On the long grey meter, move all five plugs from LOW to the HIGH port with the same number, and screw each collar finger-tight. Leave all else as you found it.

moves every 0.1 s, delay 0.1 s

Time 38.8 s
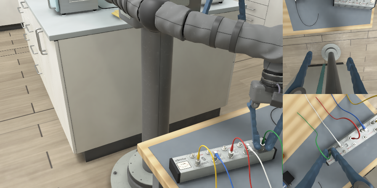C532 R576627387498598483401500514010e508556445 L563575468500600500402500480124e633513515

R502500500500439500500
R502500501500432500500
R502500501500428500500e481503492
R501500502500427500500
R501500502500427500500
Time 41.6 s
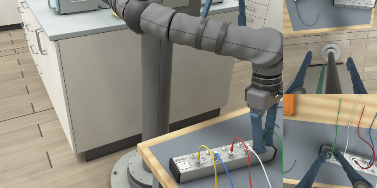C532 R577627387509599486414500449021e501556442 L563575468500600500402500480124e633513515

R499500500499566500500
R498500500500554500500
R499499500500537500480
hold
hold
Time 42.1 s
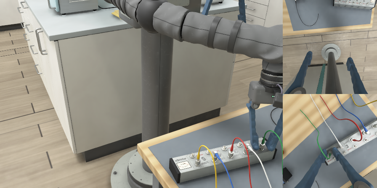C532 R576627387498599483401500513021e509556445 L563575468500600500402500480124e633513514

R500500500
hold
hold
R500500500500490500500
R501500500500472500500
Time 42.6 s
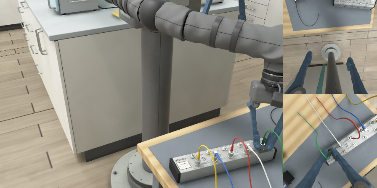C532 R576627387497599483402500517010e510556446 L563575468500600500402500480124e633513515

R501500500500453500500
R501500500500439500500
R502500501500432500500
R501500501500429500500
R501500501500428500500
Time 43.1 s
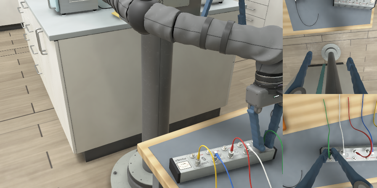C532 R577627387510599486417500444010e501556442 L563575468500600500402500480124e633513515

R501500502500427500500
R500500502500434500500
R500500501499446500500
R500500501500463500510
R500500500500479500500
